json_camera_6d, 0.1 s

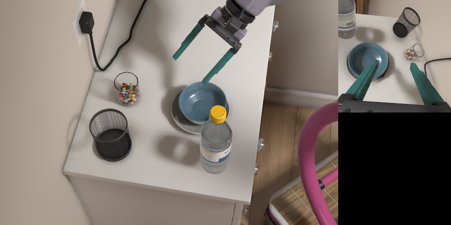R 52 -102 1176, -59 67 45, -76 -64 -3, 72. Camera 1933, -4 -52 -86
{"arm": {"position": [0.052, -0.102, 1.176], "rotation": [-0.268, 0.363, -0.892, -0.764, -0.644, -0.033], "gripper": 0.072}}

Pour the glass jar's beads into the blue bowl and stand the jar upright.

{"arm": {"position": [0.037, -0.107, 1.181], "rotation": [-0.305, 0.219, -0.927, -0.698, -0.713, 0.061], "gripper": 0.072}}
